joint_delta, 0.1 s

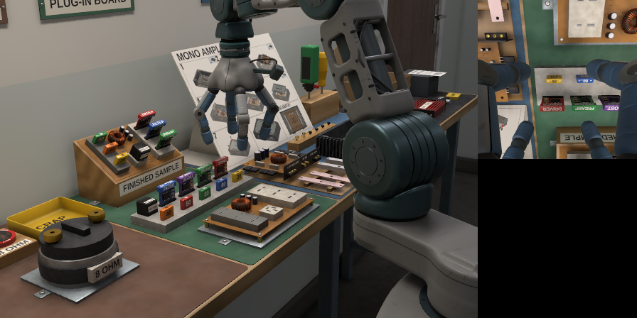R joints 29 -1 22 82 0 76 -67, 572 -273 122, -1 0 -100, 78 62 0, 93, tips 0 -54 158, 58 0 158, 0 58 158, -58 0 158. Torso joints 526. Base. Camera 12 727 450, 46 -83 -32, -88 -48 -2

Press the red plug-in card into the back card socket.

R499501542469491484503479t500512500i488500500m500488500r512500500 B500500500
